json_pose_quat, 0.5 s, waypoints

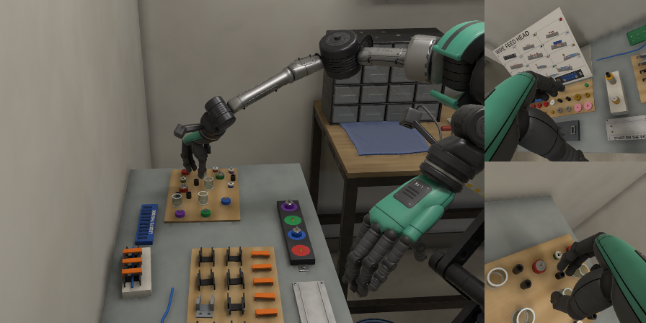R 528 -603 74, -1 0 -100, 16 -99 -1, 30, tips 15 25 124, 23 69 125, 7 69 125, -10 40 66, -22 39 60. L 564 191 322, 0 0 -100, -100 0 0, 96, tips 15 12 123, 21 -106 124, 4 -106 125, -13 -107 122, -28 -104 102. Base. Camera 1029 693 827, -39 -79 -47, -90 44 0
{"right": {"position": [0.528, -0.603, 0.074], "rotation": [0.002, -0.997, -0.079, 0.006], "gripper": 0.030, "thumb": [0.015, 0.025, 0.124], "index": [0.023, 0.069, 0.125], "middle": [0.007, 0.069, 0.125], "ring": [-0.010, 0.040, 0.066], "little": [-0.022, 0.039, 0.060]}, "left": {"position": [0.564, 0.191, 0.322], "rotation": [0.001, 0.707, -0.707, 0.000], "gripper": 0.096, "thumb": [0.015, 0.012, 0.123], "index": [0.021, -0.106, 0.124], "middle": [0.004, -0.106, 0.125], "ring": [-0.013, -0.107, 0.122], "little": [-0.028, -0.104, 0.102]}, "base": [0.000, 0.000, 0.000]}

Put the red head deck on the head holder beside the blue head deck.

{"right": {"position": [0.554, -0.631, 0.054], "rotation": [-0.004, -0.980, -0.199, -0.003], "thumb": [0.015, 0.024, 0.125], "index": [0.024, 0.069, 0.125], "middle": [0.005, 0.069, 0.126], "little": [-0.021, 0.040, 0.059]}, "left": {"position": [0.565, 0.192, 0.321], "rotation": [0.000, 0.707, -0.707, 0.000]}}
